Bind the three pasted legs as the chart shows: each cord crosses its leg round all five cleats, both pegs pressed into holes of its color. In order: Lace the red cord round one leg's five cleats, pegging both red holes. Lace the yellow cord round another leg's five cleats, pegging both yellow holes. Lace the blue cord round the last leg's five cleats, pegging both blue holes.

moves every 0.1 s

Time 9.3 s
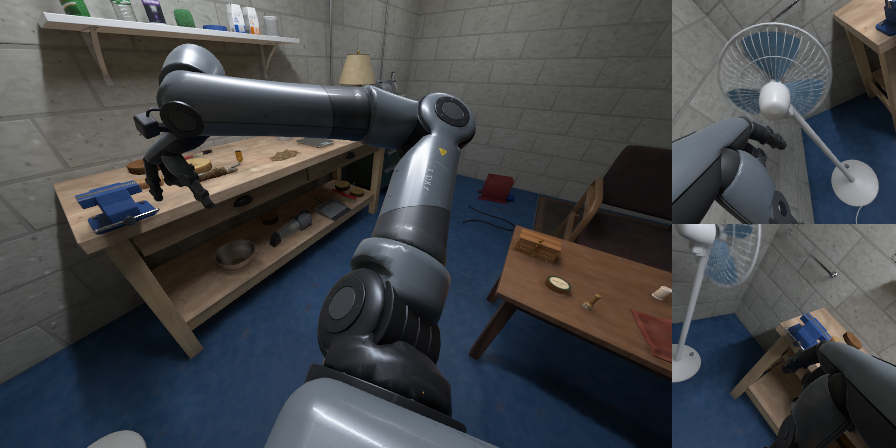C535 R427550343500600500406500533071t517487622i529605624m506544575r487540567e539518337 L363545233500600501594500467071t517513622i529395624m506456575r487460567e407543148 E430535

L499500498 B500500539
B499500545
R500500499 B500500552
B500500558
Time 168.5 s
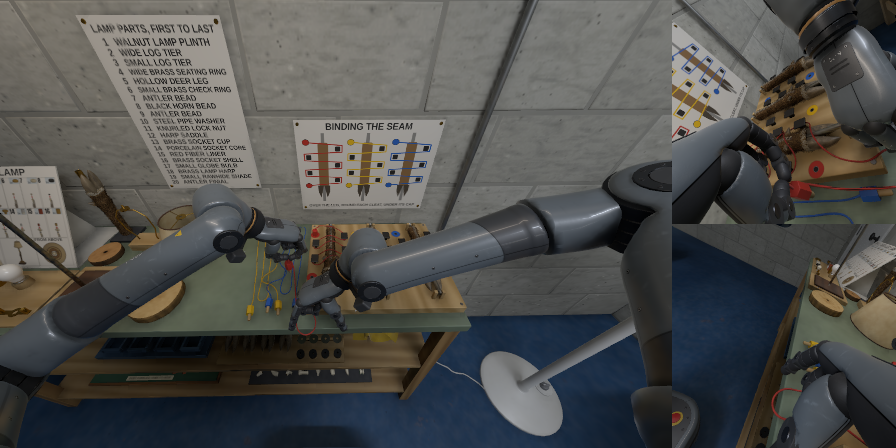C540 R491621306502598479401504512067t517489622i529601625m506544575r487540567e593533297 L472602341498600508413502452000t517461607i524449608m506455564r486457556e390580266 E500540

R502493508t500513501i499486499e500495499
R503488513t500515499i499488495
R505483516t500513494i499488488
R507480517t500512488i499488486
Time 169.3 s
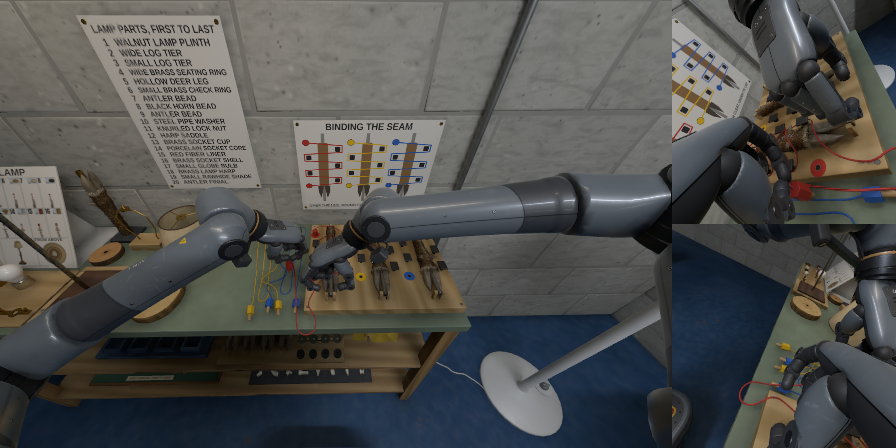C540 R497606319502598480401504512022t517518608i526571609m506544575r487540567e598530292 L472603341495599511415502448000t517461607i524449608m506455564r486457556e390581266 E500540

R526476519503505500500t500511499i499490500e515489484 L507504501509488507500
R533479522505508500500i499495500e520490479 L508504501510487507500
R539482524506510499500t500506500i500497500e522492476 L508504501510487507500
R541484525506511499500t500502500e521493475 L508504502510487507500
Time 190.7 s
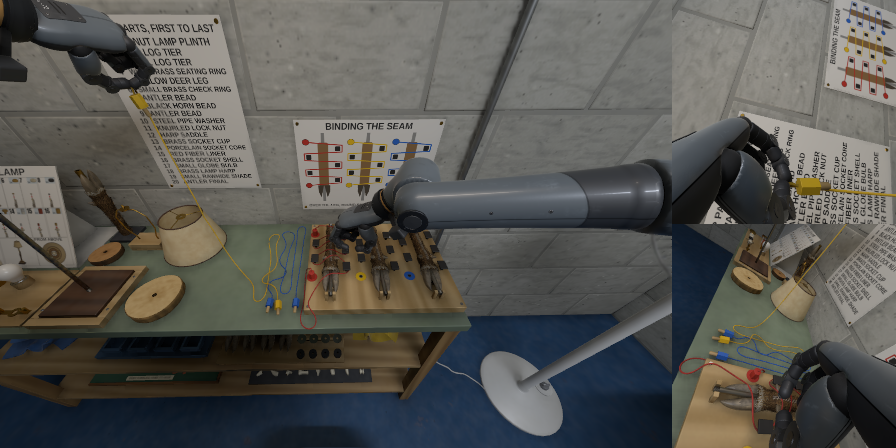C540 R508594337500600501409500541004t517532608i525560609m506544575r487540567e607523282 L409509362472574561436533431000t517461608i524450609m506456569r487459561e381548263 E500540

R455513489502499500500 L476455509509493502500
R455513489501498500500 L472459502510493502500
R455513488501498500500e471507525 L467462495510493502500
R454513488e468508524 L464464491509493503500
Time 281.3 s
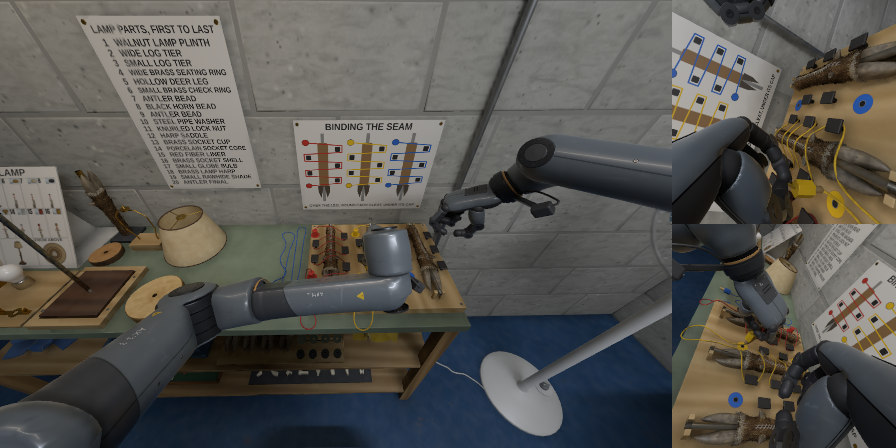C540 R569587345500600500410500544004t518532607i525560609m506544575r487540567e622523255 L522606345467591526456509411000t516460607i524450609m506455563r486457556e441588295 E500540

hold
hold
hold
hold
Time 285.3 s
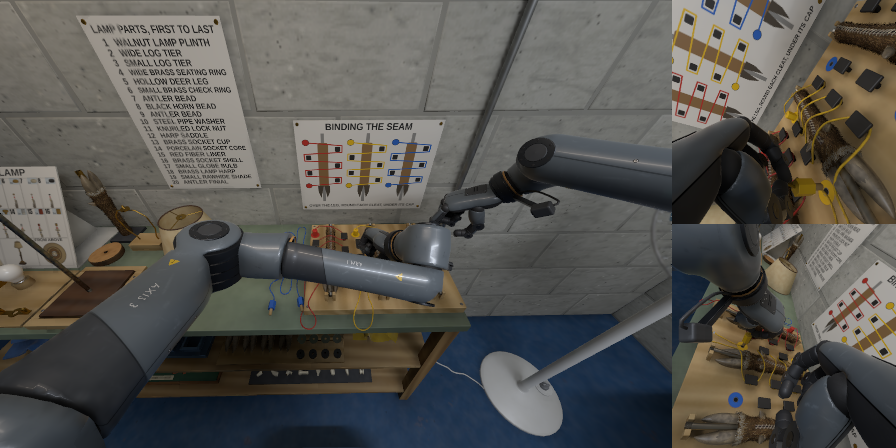C540 R569587345500600500410500544004t518532607i525560609m506544575r487540567e622523255 L521607343458591504512509401000t516460607i524450609m506455563r486457556e454561305 E500540

hold
hold
hold
L500503500e500499500
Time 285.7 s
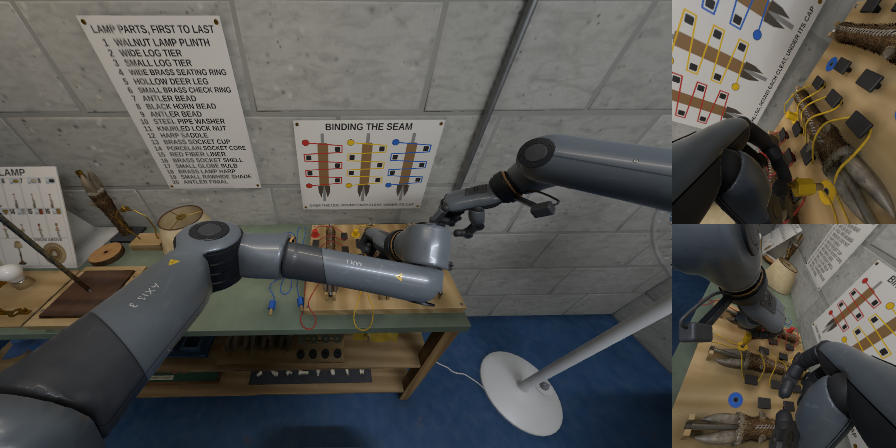C540 R569587345500600500410500544004t518532607i525560609m506544575r487540567e622523255 L521607343458591504512509401000t516460607i524450609m506455563r486457556e454561305 E500540

L499506500e499495501
L498509499e499496501
L496511499e497496501
L494510499e495495501
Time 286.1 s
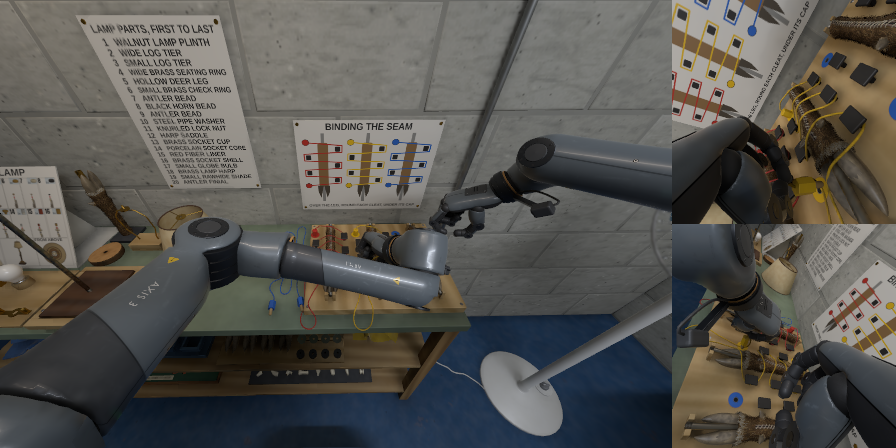C540 R569587345500600500410500544004t518532607i525560609m506544575r487540567e622523255 L521611343458590504512509401000t515460607i524450609m506455563r486457556e453560306 E500540

L492508499e493495501
L491505498e493492502
L490502499e492491502
L489500500e489493501
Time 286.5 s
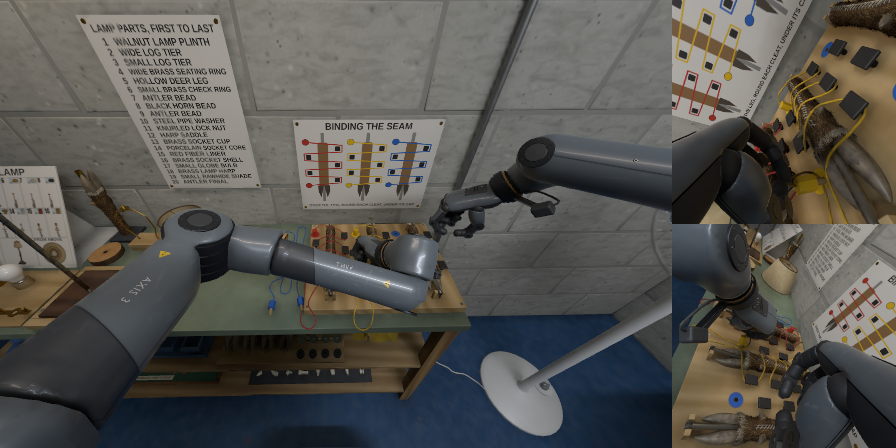C540 R569587345500600500410500544004t518532607i525560609m506544575r487540567e622523255 L517613343458590504511510401000t515460607i524450609m506455563r486457556e450556306 E500540

L489499501e490492501
L494498502e496490501
L501497503e503490501
L506497504e508492501
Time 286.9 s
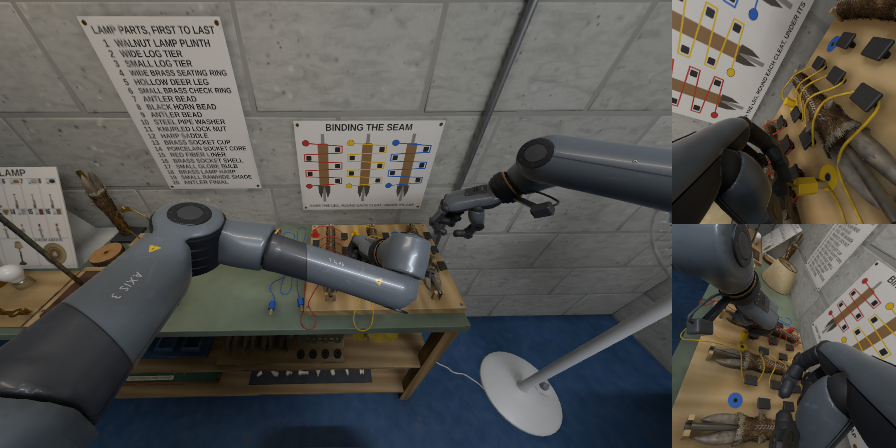C540 R569588345500600500410500544004t518532607i525560609m506544575r487540567e622523255 L515613343458591504511510401000t515460607i524450609m506455563r486457556e448553307 E500540

L507498504
L506498504
L504500503
hold
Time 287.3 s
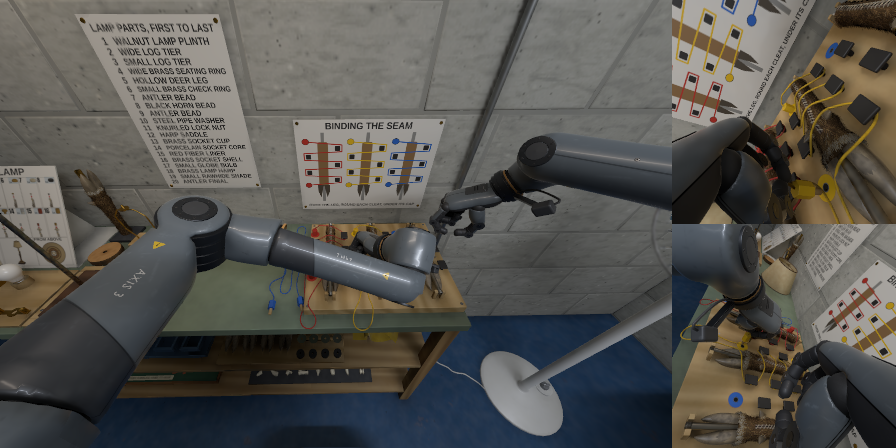C540 R569587345500600500410500544004t518532607i525560609m506544575r487540567e622523255 L517612345458591504512509401000t515460607i524450609m506455563r486457556e451552307 E500540

hold
hold
hold
hold
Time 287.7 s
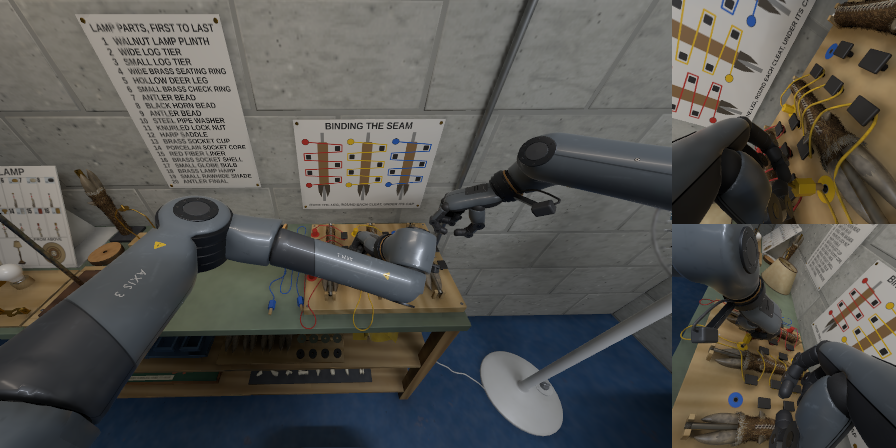C540 R569587345500600500410500544004t518532607i525560609m506544575r487540567e622523255 L517612345458591504511510401000t515460607i524450609m506455563r486457556e451552307 E500540

hold
L500500499
L500501498
L500502498
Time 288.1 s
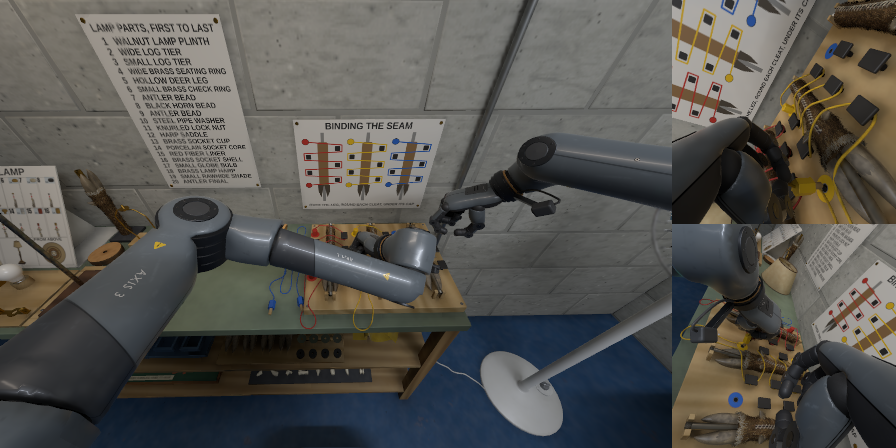C540 R569587345500600500410500544004t518532607i525560609m506544575r487540567e622523255 L517612345458591504512510401000t515460607i524450609m506455563r486457556e451552307 E500540

L499502500
L498502501
L498502501
L498502501
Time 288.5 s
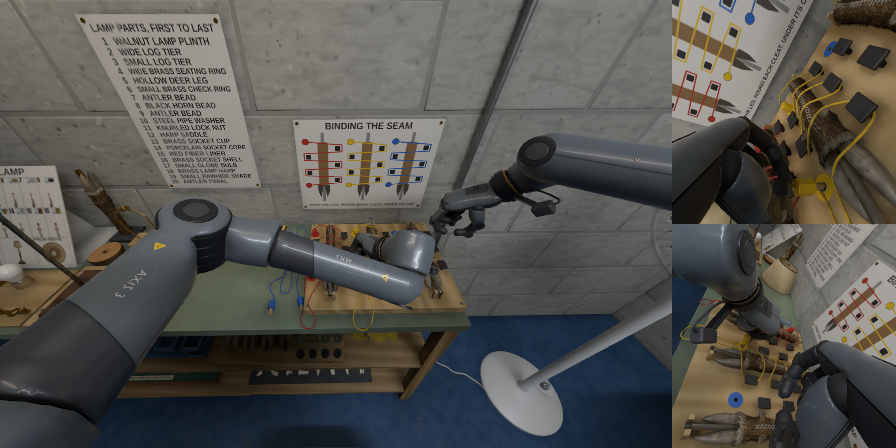C540 R569587345500600500410500544004t518532607i525560609m506544575r487540567e622523255 L517613345458591504512510401000t515460607i524450609m506455563r486457556e451552307 E500540

L498502501
L498502501
L498502501
L499503501
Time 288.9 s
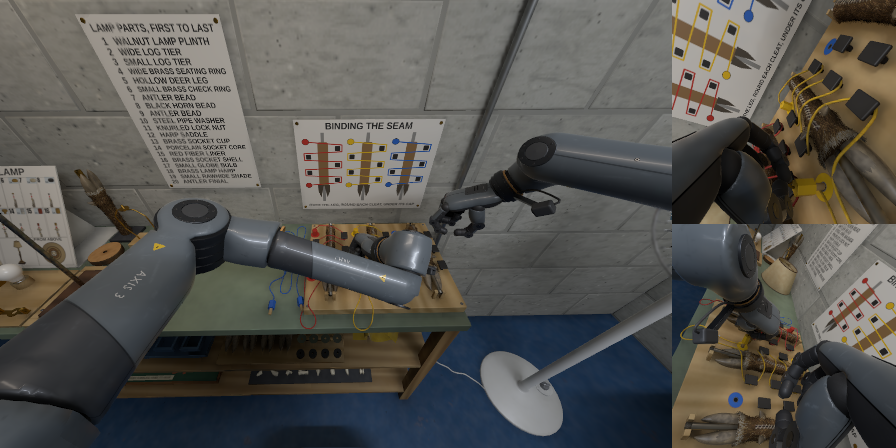C540 R569587345500600500410500544004t518532607i525560609m506544575r487540567e622523255 L516614345458591504512510401000t515460607i524450609m506455563r486457556e450553307 E500540

L499503501
L499502500
L499502500
L502502500
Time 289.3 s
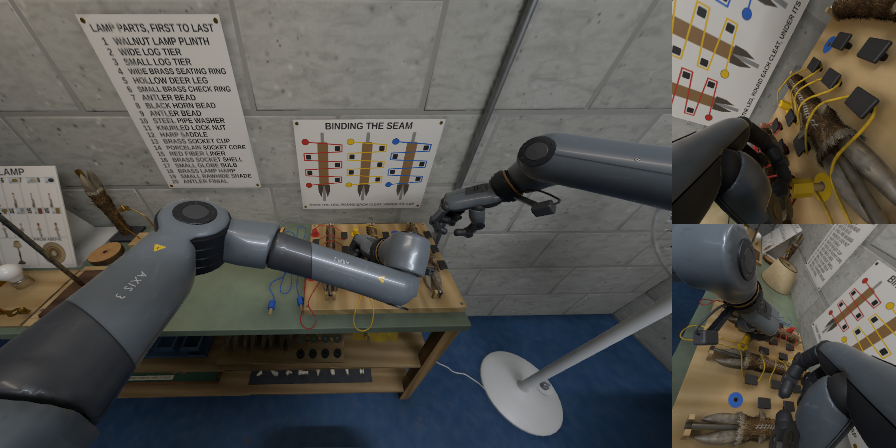C540 R569587345500600500410500544004t518532607i525560609m506544575r487540567e622523255 L516615346458591504512510401000t515460607i524450609m506455563r486457556e450553307 E500540

L504501500
L504501501
L502502502
L501502501
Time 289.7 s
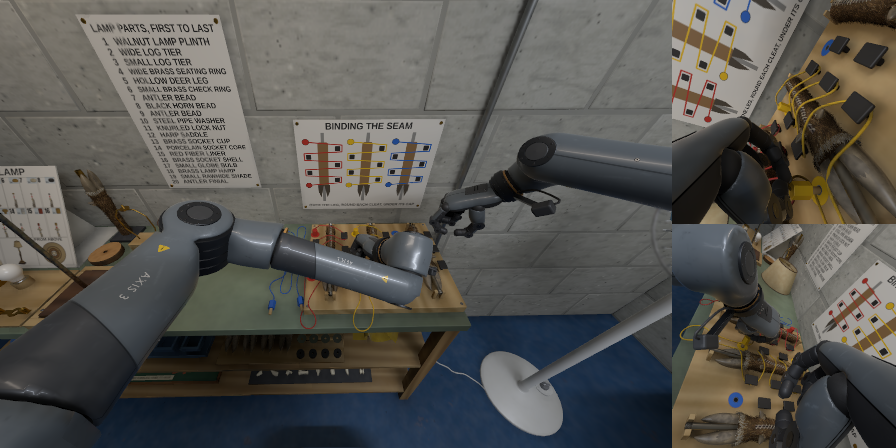C540 R569587345500600500410500544004t518532607i525560609m506544575r487540567e622523255 L517615346458591504512510401000t515460607i524450609m506455563r486457556e451553307 E500540

R500500500
hold
hold
L500500500
L499499500
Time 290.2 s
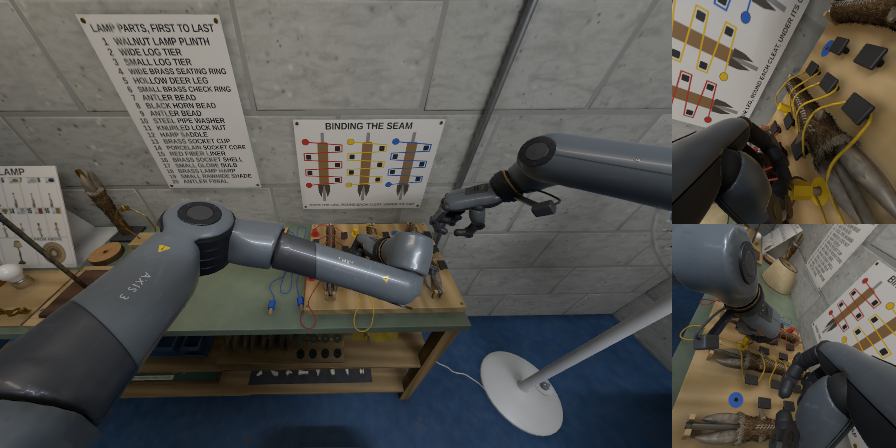C540 R569587345500600500410500544004t518532607i525560609m506544575r487540567e622523255 L517615346458591504512510401000t515460607i524450609m506455563r486457556e451553307 E500540

L496498498
L494498496
L492499495
L491500494
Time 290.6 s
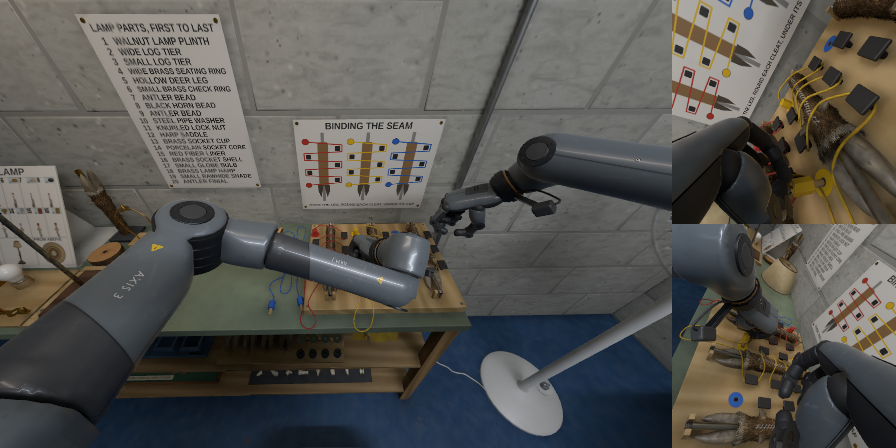C540 R569587345500600500410500544004t518532607i525560609m506544575r487540567e622523255 L515614344458591504511510401000t515460607i524450609m506455563r486457556e449553307 E500540

L490501494
L491501494
L492500496
L495498499
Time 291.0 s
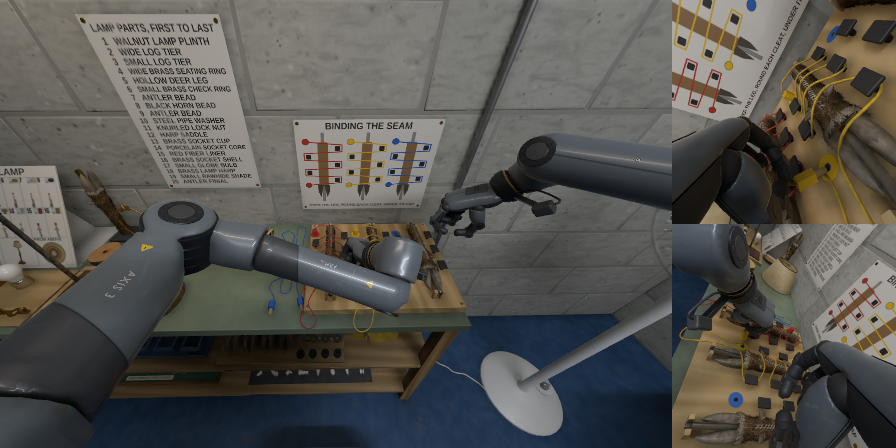C540 R569587345500600500410500544004t518532607i525560609m506544575r487540567e622523255 L511614343458591504511510401000t515460607i524450609m506455563r486457556e445553307 E500540

L502497501
L508496503
L511497503
L511498504e511497500
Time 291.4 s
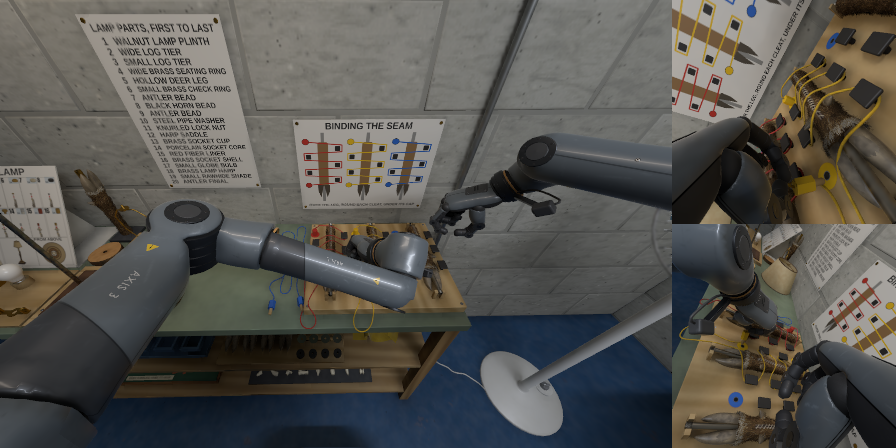C540 R569587345500600500410500544004t518532607i525560609m506544575r487540567e622523255 L513613343458591504512510401000t515460607i524450609m506455563r486457556e447553307 E500540

L510499504e511497500
L509499505
L508499504
L506499502
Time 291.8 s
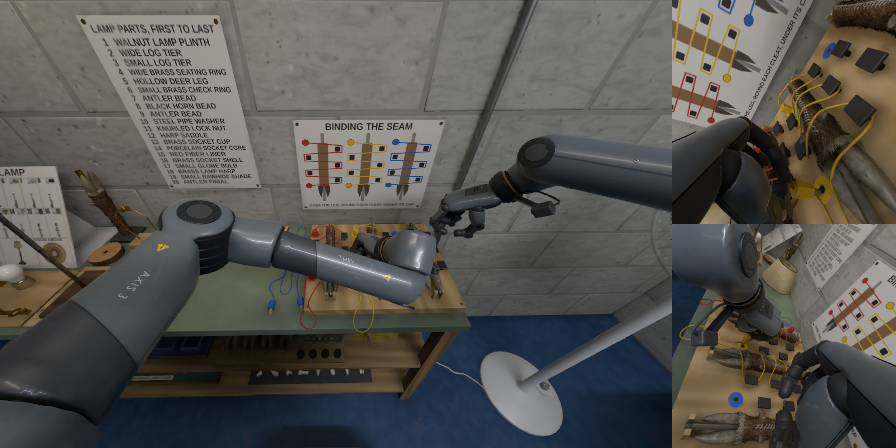C540 R569587345500600500410500544004t518532607i525560609m506544575r487540567e622523255 L518613345458590504512509401000t515460607i524450609m506455563r486457556e451553307 E500540

L503500501
hold
hold
hold
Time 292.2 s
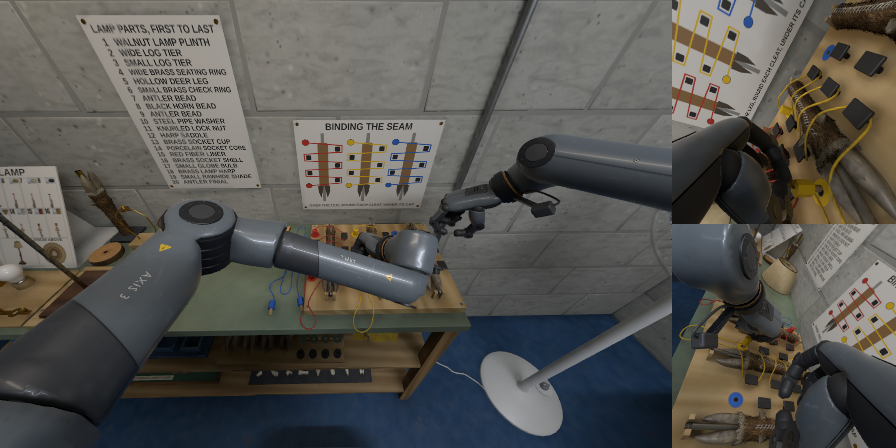C540 R569587345500600500410500544004t518532607i525560609m506544575r487540567e622523255 L518613346458591504512510401000t515460607i524450609m506455563r486457556e452553307 E500540

L500499498
L501499496
L501499494
L501499492
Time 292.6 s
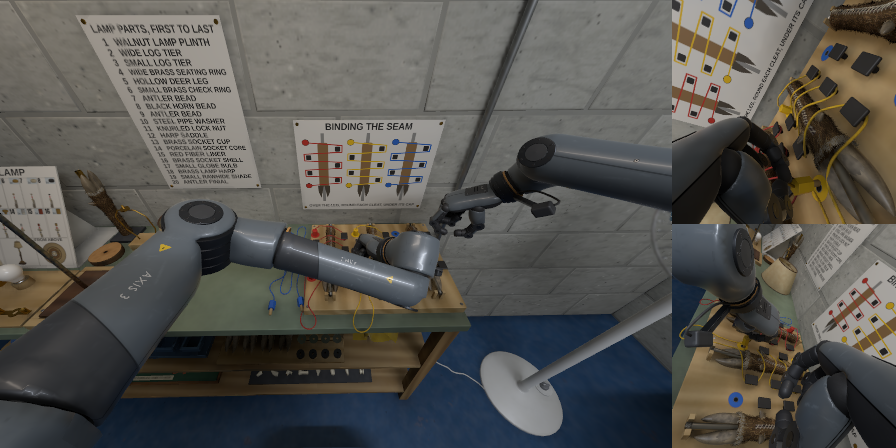C540 R569587345500600500410500544004t518532607i525560609m506544575r487540567e622523255 L519613344458591504511510401000t515460607i524450609m506455563r486457556e452553307 E500540

L499500492e499497500
L497501492e500492501
L494501493e496491501
L491501496e494492501
